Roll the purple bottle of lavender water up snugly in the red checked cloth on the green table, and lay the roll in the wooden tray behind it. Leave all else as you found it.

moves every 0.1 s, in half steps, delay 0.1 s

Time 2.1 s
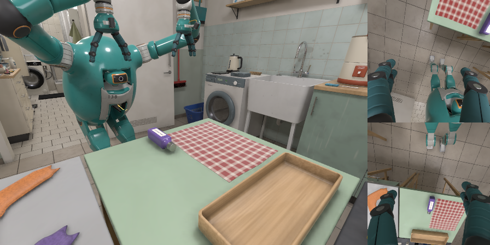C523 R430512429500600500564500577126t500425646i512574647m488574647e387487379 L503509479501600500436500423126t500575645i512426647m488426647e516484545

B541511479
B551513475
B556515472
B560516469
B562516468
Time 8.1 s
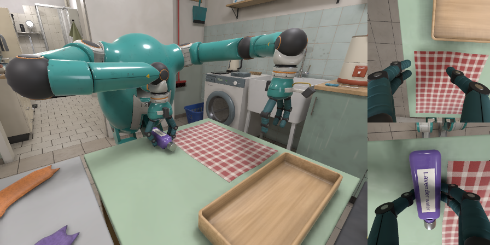C523 R479582390500600500579500561037t500472645i512526646m488526646e420520346 L570560376500600500421500439071t500545646i512457647m488457647e569503451

R500486500500492500500m500475491 L500502500t500488500i500512500m500512500
R504474500500484500500i500475491 L500504500t500488500
R514468500500474500500t500532486 L500508500t500496500i500503500m500503500
R528470501500466500500 L500510500t500486497i500511498m500511498
R541480502500462500500e539484506 L500512500t500495499i500504499m500504499
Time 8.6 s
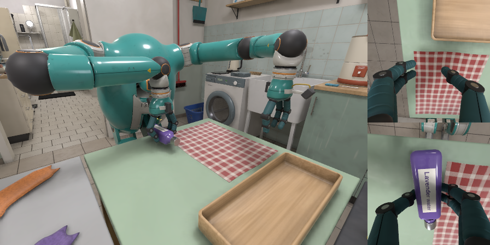C523 R483575390500600500564500577037t500473645i512526646m488526646e423517346 L570561376500600500421500439043t500529645i512470646m488470646e569503451

R550492503498462499500e546492510 L502510501t500486497i500512498m500512498
R553498502498464499500e547498511 L502510501t500504501i500498501m500498501
R554498501500464500500e546500513 L500508500
R554500503500462500500e545502514 L499510502i500495501m500495501
R554498503498462499500e544498516 L500506500
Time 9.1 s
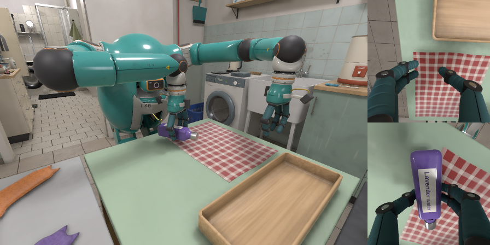C523 R496575391500600500536500593037t500473645i512526646m488526646e435516349 L570564376500600500421500439043t500530645i512470647m488470647e569505451

R553498502498464499500 L500512500
R553498502500462500500 L500512500
R553498502500462500500 L500508500
R553498502498462499500 L499510502
R554498501498464499500 L499510502
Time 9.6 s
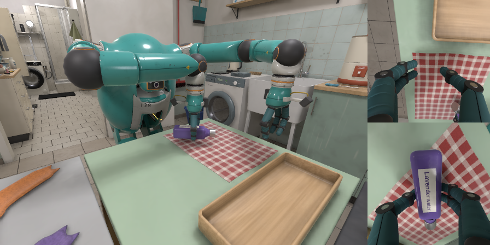C523 R511575391500600500501500600037t500473645i512526646m488526646e447516354 L570567376500600500421500439045t500531645i512470647m488470647e569506451

R554498501498464499500 L502508501
R554498503499462497500 L500508500
R554498503499462497500 L500510500
R551498501500462500500 L500510500
R547502501500462500500 L500510500
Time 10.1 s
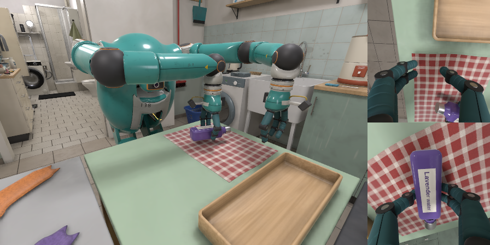C523 R526575392500600501466499594037t500473645i512526646m488526646e458516362 L570569376500600500421500439045t500531645i512470647m488470647e569507451

R534514502498464499500 L500510500
R518526502498464499500 L499508502
R507526500498470499500 L499506502
R503520499498480499500 L500504500
R500512500500490500500
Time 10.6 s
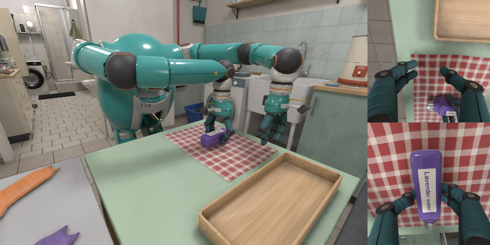C523 R531581392500600500440500580037t500473645i512526646m488526646e462519365 L570571377500600500421500439045t500531645i512470647m488470647e569508451

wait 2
Rt500525491i500481494m500481494
R500496500t500509498i500493499m500493499
R500494500t500499500i500501500m500501500
R500490500t500498500i500502500m500502500
R500474500500506500500t500497500i500503500m500503500
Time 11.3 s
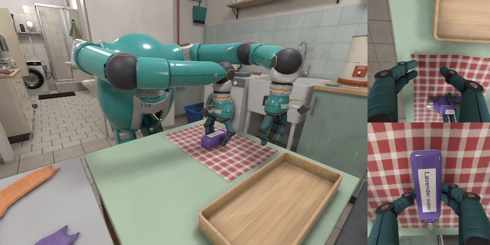C523 R531581392500600500439500579040t500471645i512528647m488528647e462519365 L570571376500600500421500439045t500531645i512470647m488470647e569508451

R499458497500514500500t500501500i500500499m500499500e498470496
R501456487500524500500t500500499i500501500m500500499
R503464476500530500500t500501500
R507476467500536500500
R506488464500538500500i500501500m500501500
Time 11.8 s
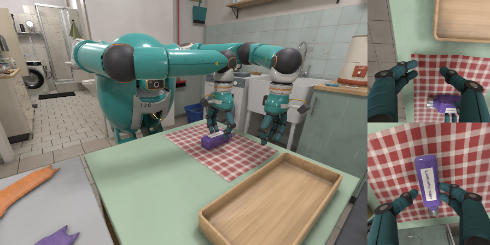C523 R531571388500600500456500590042t500470645i512529646m488529646e461513364 L570571377500600500421500439045t500531645i512470647m488470647e569508451

R506494464500538500500t500499500m500501501
R507494462500538500500i500501500m500502501
R506494461500538500500
R506494461500538500500
R506494461500538500500
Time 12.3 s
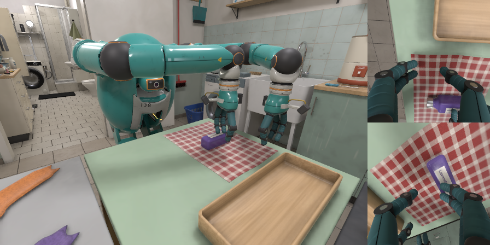C523 R533569377500600500495500600044t500469645i512530646m488530647e460512363 L570571376500600500421500439045t500531645i512470647m488470647e569508451

R507496462500538500500
R506500464498538499500
R505502465498538499500e503494499
R505504465500538500500e500494500
R506506464501538498500
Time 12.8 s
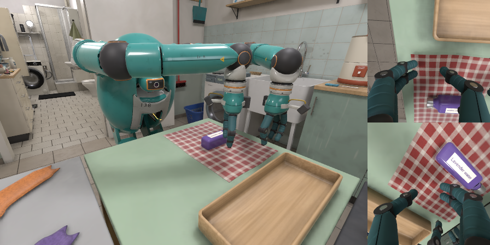C523 R534569368500600500528500596044t500469645i512530646m488530647e461512363 L570571377500600500421500439045t500531645i512470647m488470647e569508451

R508506465501536498500
R506508464500538500500
R507508467500538500500
R507506467498538499500
R505506465498538499500
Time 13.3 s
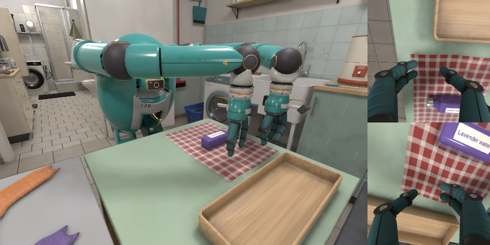C523 R536571358500600501560500580044t500469645i512530646m488530647e462513365 L570571376500600500421500439045t500531645i512470647m488470647e569508451

R505506465500536500500
R504506472500530500500
R503504480500522500500
R502502489500512500500
hold
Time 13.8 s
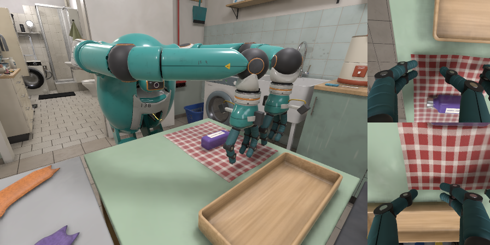C523 R537572351500600500579500561044t500469645i512530646m488530647e465514367 L570571377500600500421500439045t500531645i512470647m488470647e569508451

hold
R500504500 L500504500
R497524498 L502524501
R493546496 L502546504
R493556493 L502558504
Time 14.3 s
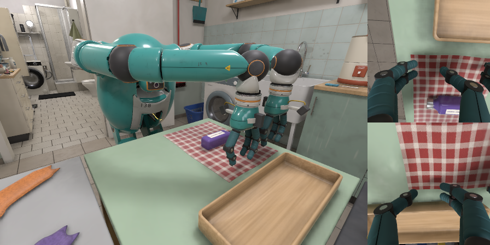C523 R536576351500600500580500561044t500469645i512530646m488530647e464517366 L570575377500600500421500439045t500531645i512470647m488470647e570511451

R493552493 L501554503
R495534497 L501536503
R495524497t500500501 L500522500
R497520498t500499501 L500518500
R497516498 L500514500
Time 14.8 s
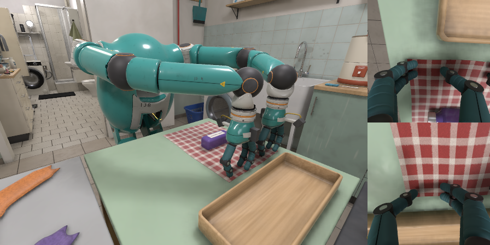C523 R536582350501600500579499561044t500469645i512530646m488531646e463519366 L571582377501600500421501439045t500531645i512470646m488470646e569514451

R497514498i500500501 L500512500m500500501
R497512498t500502501i500497501m500497501 L500510500t500497500i500503501m500503501
R500510500t500506499i500495499m500495499 L498508499t500494499i500504500m500504500
R502510501t500513497i500489498m500489498 L497508498t500486497i500510499m500510499
R503508502t500520494i500484496m500484496 L493506496t500480494i500515497m500515497
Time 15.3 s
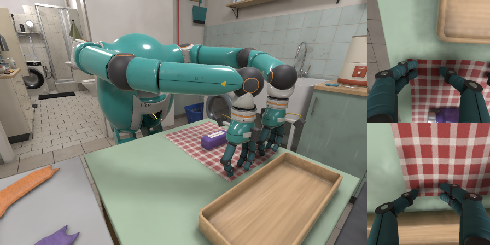C523 R536582350500600500579500561035t500475644i512527646m488527646e463519366 L571582377501600500421501439036t500525644i512473646m488473646e569514451

R505506503t500517495i500486497m500486497 L493506496t500483495i500515497m500514497
R505504503t500513496i500488497m500488497 L493504496t500487496i500512497m500512497
R503504502t500508498i500491499m500491499 L493502496t500494499i500508499m500507499
R503504502t500506499i500493499m500493499 L494502494t500510506i500493504m500493504
R505504503t500505500i500494500m500494500 L496502495t500506505i500496503m500496503
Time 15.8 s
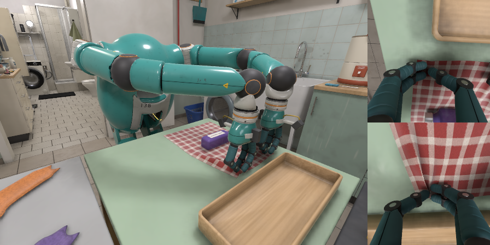C523 R537583351500600500579500561000t500494639i512510642m488510642e465520367 L569582376500600500421500439004t500509641i512488643m488487643e569514450

R505506503t500505499i500494499m500494499 L495504497t500497500i500502500m500503500
R507508504t500506498i500494499m500494499 L495508497t500485494i500510497m500511497
R507508504t500507498i500494499m500493499 L495510497t500486494i500511497
R507508504 L496508495i500508498m500509498
R505510503t500508497i500494498 L496508495t500493497i500508498
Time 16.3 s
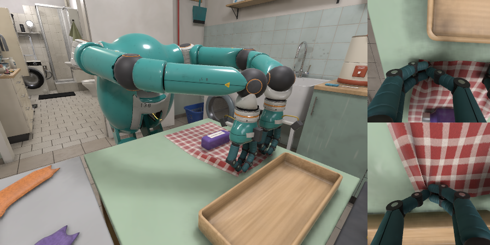C523 R538583352500600500580500561000t500494641i512507643m488507643e466520369 L567583375500600500421500439000t500504640i512491643m488493643e568514449

R505510503500500500500t500509497i500493498m500493498 L495508497m500506498
Rt500510496 Li500508498
Lt500492497m500506498
Ri500492497m500492497 Li500509498
Rt500511496 Li500509497
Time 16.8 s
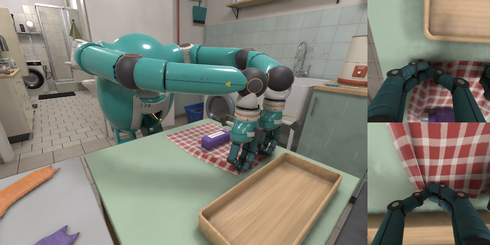C523 R539583352500600500580500561000t500494641i512506644m488507644e467520369 L567582375501600499421500439000t500503641i512491644m488496642e568514449

Lt500491496i500510497m500505498
R501510503t500511495 L501508498
R501504503t500511495i500491497m500491497 L501502498
R501496503m500490496 L502496501502502501500i500511497m500504499
R497486505i500491496 L499486506t500491496i500511496m500504499
R493474512t500512494i500490496 L493474512t500490495
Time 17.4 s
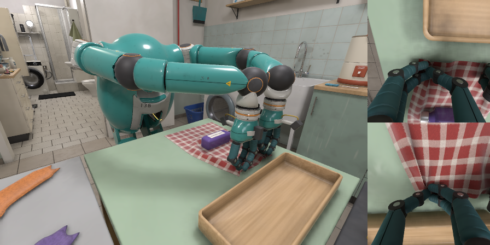C523 R538581353500600500580500561000t500495642i512507645m488506644e466519368 L567581375500600500420500440000t500502641i512492645m488497643e568514449

R486458519m500491496 L484460518i500512495m500506498
R481448526 L480450525
R475440532i500489495 L477442533t500491496
R469440537502500501500m500490496 L474440538m500507497
R471454531 L477454533t500504505i500499503m500498504
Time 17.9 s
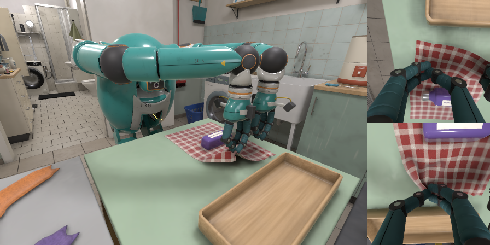C523 R533567360500600500579500561000t500495642i512507645m488506644e459513362 L561567382500600500420500440000t500500641i512496644m488497643e572506456

R486480515t500512494 L489480517502500501500t500505504m500498503
R498498503 Lt500506503i500499501m500498502
Lt500495497i500506497m500504498
Lt500496499i500504498m500502499
Lt500498500i500502500m500501500
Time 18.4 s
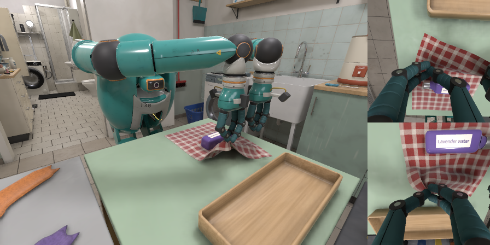C523 R531564362500600500579500561000t500495643i512507645m488506645e457512361 L560564384500600500420500440000t500503644i512495646m488496646e573504458

R500500500 L500500500i500501500
R501504498 L503502499t500502500i500499500m500498500
R503510495 L505504496t500514501i500488500m500488501
R506516490 L509506494t500525501i500478500m500481500
R510522488 L514508492t500525500i500477500m500477500
R512526484 L518510490t500517500m500483500
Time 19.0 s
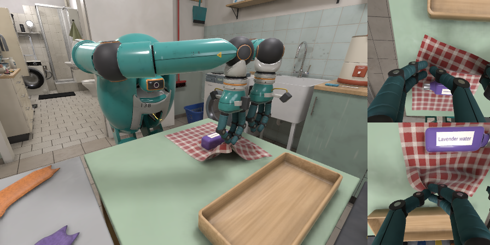C523 R532566361500600500579500561000t500495643i512507645m488506645e459513362 L561565383500600500420500440020t500520646i512482647m488483647e573505457

R512528484 L516512489
R512528484 L516512489
R512528484 L516510489
R511528486498500499500 L516510489
R511526483 L516510489
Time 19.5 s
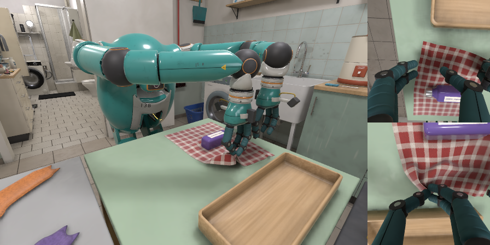C523 R535574356500600500579500561000t500495643i512507645m488506645e462517364 L566568381500600501420500440044t500531646i512470646m488470647e571507454

R512526484 L516510489
R512526484 L516510489498500499500
R510524488 L515510491
R508516491 L511506493
R504510493 L506504494
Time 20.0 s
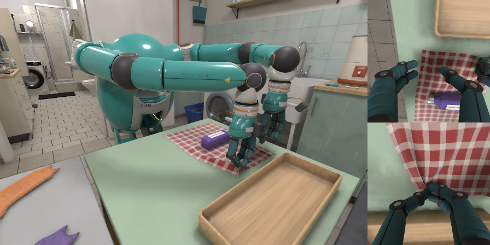C523 R538581352500600500580500561000t500495643i512507645m488506645e466520368 L570571378500600500420500440045t500531646i512470646m488470647e570509452

hold
hold
R500500500
L500502500t500496500i500503500m500503500
L494516494t500495500i500505500m500505500
L485534486t500499500i500501500m500501500
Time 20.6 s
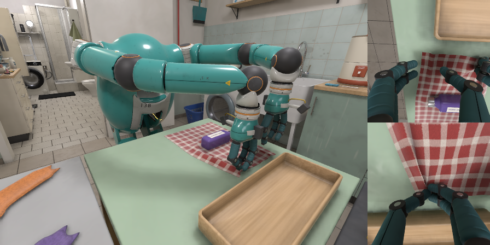C523 R538582352500600500580500561000t500495643i512507645m488506645e466520369 L571571377500600500420500440042t500530646i512471646m488471647e570509451

L481544481t500495498i500504499m500504499
L481546481t500499500i500502500m500502500
L488534490t500494499i500504499m500504499
L497518498t500490498i500507499m500507499
L500508500t500501501i500500501m500500501
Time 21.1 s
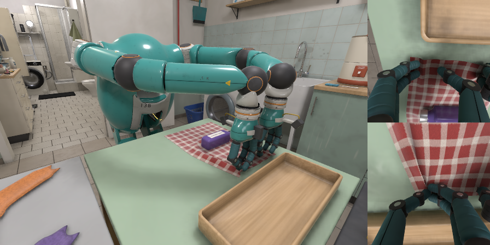C523 R538582352500600500580500561000t500495643i512507645m488506645e466520369 L567582373500600500420500440029t500522644i512477646m488477646e567514448

L500508500t500504501i500498501m500498501
L498508499
L500510500t500501501i500498501m500499501
L498510499t500495499i500503500m500503500
L497510498t500489497i500507498m500508498
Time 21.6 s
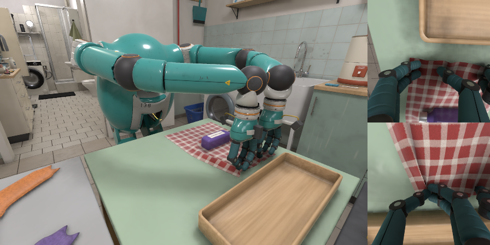C523 R538581352500600500580500561000t500495643i512507645m488506645e466520369 L566582373500600500420500440031t500525645i512477646m488477646e567515447

L495510497t500483494i500513497m500513497
L495508497t500483493i500513496m500513496
L495506497t500487495i500511497m500511497
L495504497t500492498i500508498m500508498
L495504497i500506499m500506499
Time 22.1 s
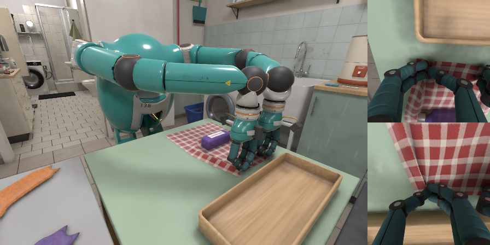C523 R538582352500600500580500561000t500495643i512507645m488506645e466520369 L565583372500600500420500440000t500504639i512491642m488492642e566515446

L495504497t500495499i500506499m500506499
L495506497t500495499i500506499m500506499
L495508497t500494498i500507498
Lt500493498i500507498m500506498
L497508498m500507498
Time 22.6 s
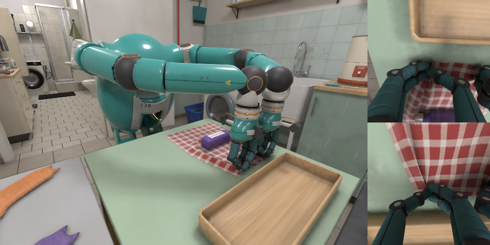C523 R538581352500600500580500561000t500495643i512507645m488506645e466520369 L564583372500600500420500440000t500504640i512492643m488493643e565515446

Lt500493497i500508498
Lt500493497m500508498
Lt500492496i500509497m500508497
L500508500i500509497
L500502500m500508497
R500498500 L499494502502500501500
R497486505 L496484507t500491496i500509496
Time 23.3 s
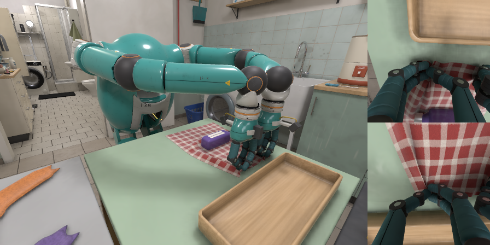C523 R538582352500600500580500561000t500495643i512507645m488506645e466520368 L564582371500600500420500440000t500503641i512493644m488496643e565515446

R492472514 L490472512i500508497m500506497
R484458521 L484456518m500507497
R479448527 L480444525t500493497
R474440531e474468474 L477438533
R469438537502500501500e473466476 L475438541i500507497m500507497
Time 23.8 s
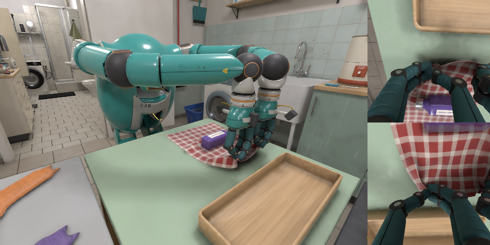C523 R535571357500600499579500561000t500495643i512507645m488506645e460514362 L560571376500600500420500440000t500500640i512497643m488498643e570508451

R462442545 L468442548t500493496
R456450551 L463450555m500507497
R452462557 L457462561t500492496
R450480561 L455478564i500508497
R450496565 L454494566m500507497
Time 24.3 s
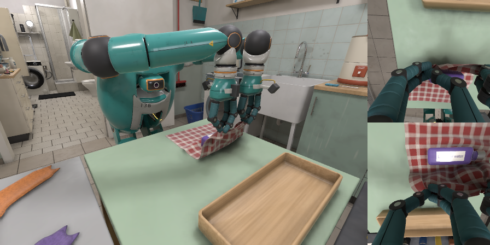C523 R522557372501600499579500561000t500495643i512507645m488505645e451510356 L549558393500600500420500440000t500499641i512498643m488499643e575501462

R451510564e475506487 L452510565
R454526558503500502500e480512490 L456526560t500491496m500508497
R462538549 L462536549i500508496
R472546537 L472546537t500491495
R481544523 L481544526t500490495i500509496m500509496
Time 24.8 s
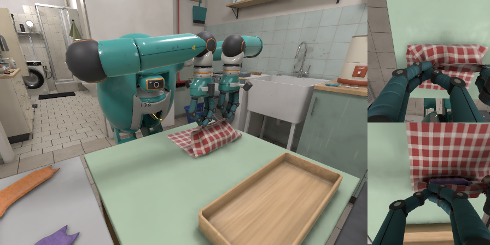C523 R512564386500600500579500561000t500495643i512507645m488505645e446514354 L538564406500600500420500440000t500499641i512498644m488499644e579503470

R488534516 L488536516
R493524512 L492524509
L497512505t500490494i500510495
R499504502 Lm500510495
L500500500
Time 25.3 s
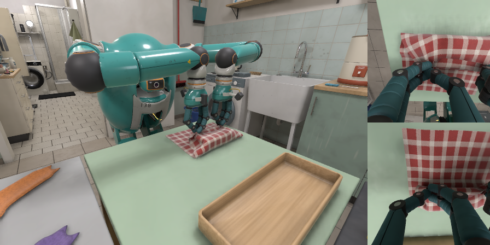C523 R509570389500600500579500561000t500495643i512507645m488505645e445518354 L536571410500600500420500440000t500499642i512498644m488499644e579506470

hold
Lt500489494
Rt500511494i500490496m500492496 Lt500491495i500508496m500507496
R499498502t500502499i500498499m500499499 L499498502t500502499i500499499m500498499
R499496502t500490502i500508501m500509501 Lt500515503i500488502m500487502
R499496502t500485503i500512502m500513502 L498496503t500521504i500484502m500483503
R496494502i500510502 L498492503t500515505i500490503m500489503
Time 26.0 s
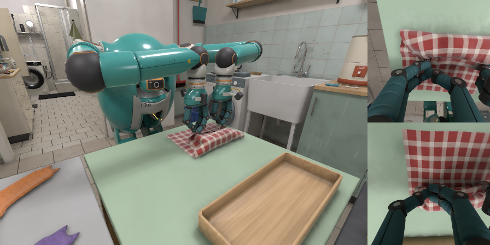C523 R509570390500600500579500561012t500485645i512514646m488514646e445518354 L536570410500600500420500440008t500512644i512488646m488488646e579506470

R495486504t500484501i500514501m500514501 L497486505t500516502i500487501m500486501
R491482511t500485500i500515500m500515500 L493482512t500517500i500484500m500483500
R481480523m500512500 L486480526t500515500i500485500e503480514
R467486538 L477486547
R453500553 L471498565
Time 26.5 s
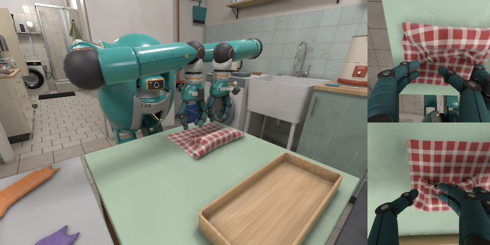C523 R505566395500600500579500561043t500469645i512529647m488529646e445516353 L533566416500600500420500440042t500530645i512471647m488471646e580502474

R445510562e493504496 L466508578
R442516565e500506500 L466514580502498501500
R449514558 L470512571
R462510542502500501500 L479510553
R477506526 L487506532
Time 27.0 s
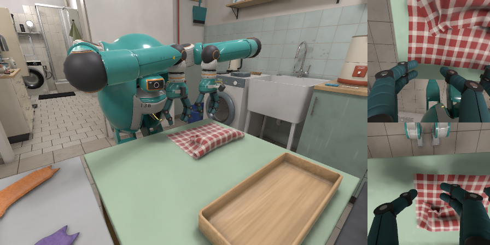C523 R491569411500600499579500561045t500468645i512530647m488530646e445518353 L524569436500600500421500439045t500532645i512470647m488470646e582502482

R490504512 L493502515
hold
hold
hold
R501506498500502500500 L504508498500502500500
R505520496 L508522495
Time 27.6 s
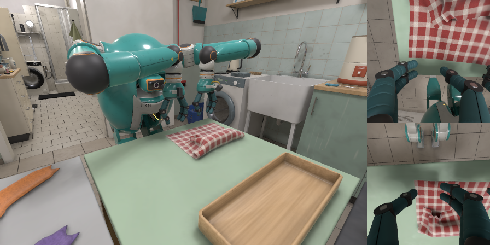C523 R490569411500600500580500561045t500468645i512531647m488530646e445519353 L524569437500600500421500439045t500532645i512470647m488470646e582503483

R509534496500504500500 L513534491500504500500
R512544496500506500500 L516544489500506500500
R510546495500506500500 L519546488500506500500
R510542495501506498500 L516542489500506500500
R508532495 L511532493
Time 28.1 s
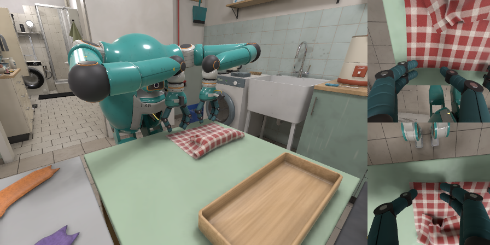C523 R492580410500600500582500557045t500468645i512531647m488530646e445526354 L528579434499600501418500443045t500532645i512470647m488470646e583509483

R504518498 L504518498
R501512498 L501510498
R501510498 L501508498
R501508498t500501501 L501506498
Li500499501
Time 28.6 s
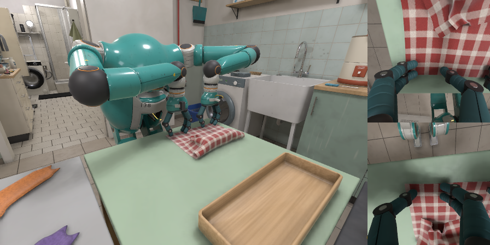C523 R493582410500600500583500556045t500468645i512530646m488530646e445526354 L528582434500600501417501444045t500532645i512470646m488470646e583510483

R500506500t500500501 L501504498t500498500i500501501m500501501
R502506501t500507499i500495499m500495499 L499504497t500490498i500507499m500507499
R505506503t500514497i500489498m500489498 L496504495t500483495i500513497m500512497
R507506504t500520494i500485496m500484496 L493504496t500480494i500516496m500515496
R505504503t500518495i500486497m500486497 L495502497t500485495i500513497m500513497
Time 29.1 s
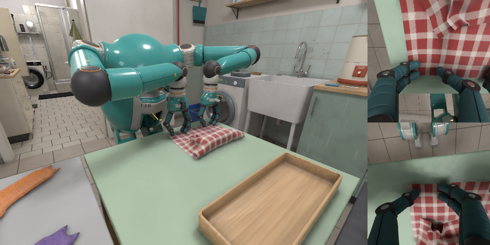C523 R494582411500600500583500556019t500483641i512519644m488518644e446527355 L528582433500600501417500444015t500514641i512483643m488482643e582511482

R505502503500500500500t500513496i500488497m500488497 L495500497t500490497i500510498m500510498
R505502503t500508499i500491499m500491499 L493500496t500509506i500495504m500495504
R505504503t500506499i500492499m500492499 L493500496t500509506i500494504m500494504
R505506503t500505499i500493499m500494499 L495502497t500502503i500499502m500499502
R505508503t500506498i500493499m500494499 L495504497t500503502i500497502m500498502
